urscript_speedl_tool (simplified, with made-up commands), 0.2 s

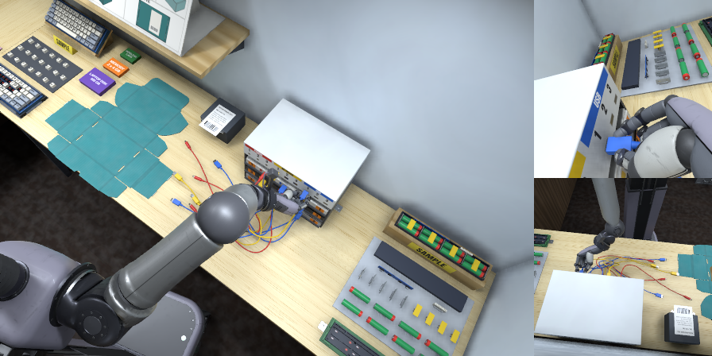R 150 938 433, 55 43 72, 66 31 -69, 0, tips 4 40 100, 14 59 105, 6 38 53, -8 36 47. Base. Camera 1130, 5 89 45, 100 -5 0

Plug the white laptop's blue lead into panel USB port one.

speedl(in_tool([0.002, 0.002, 0.006, -0.01, 0.01, 0.02]), a=5)
rq_move(255)
set_thumb([-0.020, -0.187, 0.090])
set_index([-0.035, 0.189, 0.109])
set_middle([0.000, -0.006, 0.027])
set_ring([0.000, -0.005, 0.019])
set_base([0.000, 0.000, 0.00])
